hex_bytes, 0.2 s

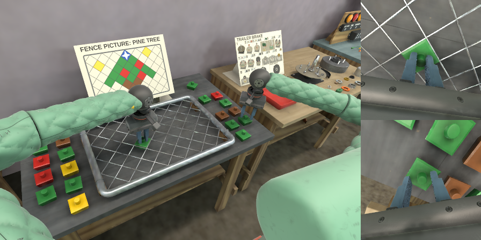R 375 666 831, 0 100 0, -95 0 31, 36. L -108 651 624, 0 100 1, -86 0 -51, 17. Base. Camera 710, 5 65 76, 100 -7 0

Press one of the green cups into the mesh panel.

7FF81184D800800800AC07F280075A800800800FFF800800800
